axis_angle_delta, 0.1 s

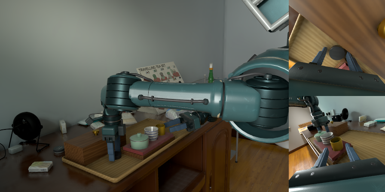R 486 -108 58, 60 78 -17, 79 -61 0, 54. L 568 153 21, 0 0 -100, 43 -90 0, 62. Base. Camera -59 784 438, 59 -78 -22, -80 -59 -4

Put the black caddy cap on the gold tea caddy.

right position: 0.0 0.0 0.0
left position: 0.0 0.0 0.0; gripper: 3.6
